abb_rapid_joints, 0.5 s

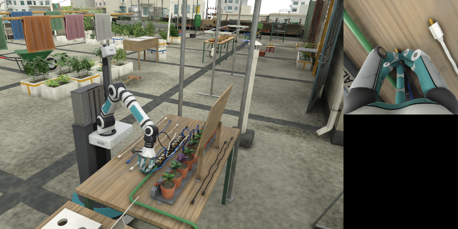R joints 22 27 94 -25 54 -98, 583 -297 20, 0 -37 -93, 0 93 -37, 12, tips 0 -12 141, 10 -4 145, 12 9 143, -10 12 141, -10 -4 146. Torso joints 480. Base. Camera 1270 -1427 983, -38 83 -40, 91 42 3
MoveAbsJ [21.5,26.7,93.7,-24.8,54.1,-97.6], vmax, fine, tool0;
g_MoveTo 12.1;
Set_thumb [0.0,-11.8,141.4];
Set_index [10.4,-4.0,145.0];
Set_middle [11.7,8.8,143.4];
Set_ring [-10.0,12.2,140.9];
Set_little [-10.3,-4.3,145.6];
Set_torso [480.2];
Set_base [0.0,0.0,0.0];

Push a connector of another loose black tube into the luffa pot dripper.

MoveAbsJ [21.5,24.7,91.9,-23.8,58.0,-99.5], vmax, fine, tool0;
g_MoveTo 27.9;
Set_thumb [0.0,13.7,120.9];
Set_index [-32.9,10.8,94.1];
Set_middle [-16.5,-23.3,100.0];
Set_ring [14.0,-19.3,105.6];
Set_little [34.0,11.2,92.5];
Set_base [0.2,0.0,0.0];
